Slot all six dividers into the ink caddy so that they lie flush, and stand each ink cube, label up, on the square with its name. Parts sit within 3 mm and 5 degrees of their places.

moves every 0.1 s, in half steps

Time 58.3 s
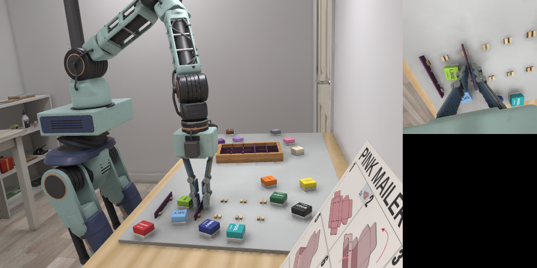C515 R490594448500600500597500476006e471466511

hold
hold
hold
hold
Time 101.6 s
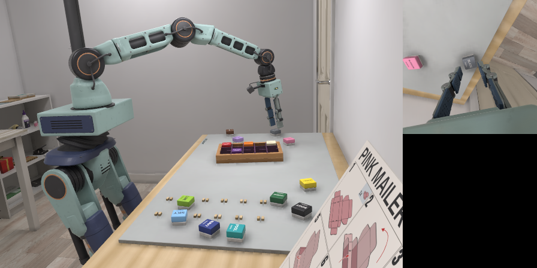C515 R569585611516599507461500592044e479487582

R496524500
R498520500e498508506
R500514500e498508506
R500510500e498504502
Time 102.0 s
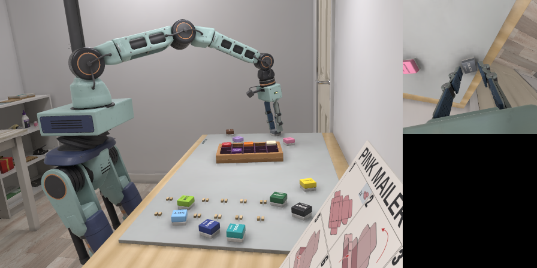C515 R568589611516599507461499592044e479489583

R500506500500498500482
hold
hold
hold
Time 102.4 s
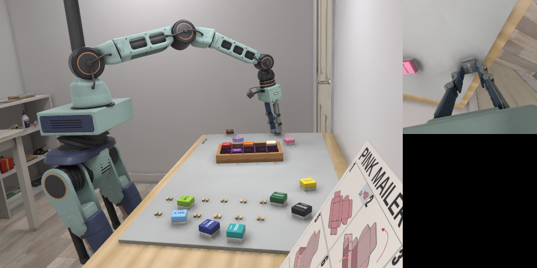C515 R568590611515599507460499592033e479490583

hold
hold
R500492498500502500492
R498478498
R493462484500502500500
